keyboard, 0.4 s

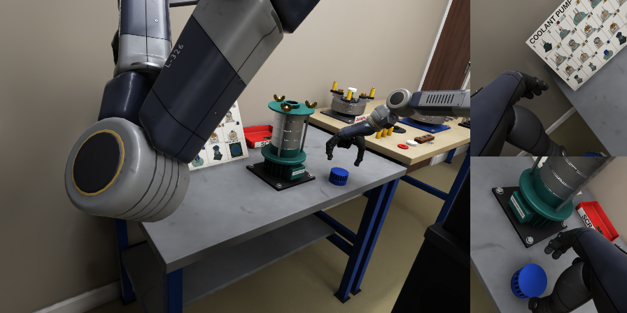R 389 403 877, -1 100 0, -90 -1 44, 68, tips 15 5 124, 23 88 126, 6 88 125, -10 40 66, -21 39 60. L -162 155 590, 0 100 0, 41 0 -91, 96, tips 15 12 123, 21 -106 124, 4 -106 125, -13 -107 122, -28 -104 102. Base. Camera 491, 4 43 90, 100 -8 0

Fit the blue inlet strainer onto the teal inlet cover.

R> f11 l1 x1
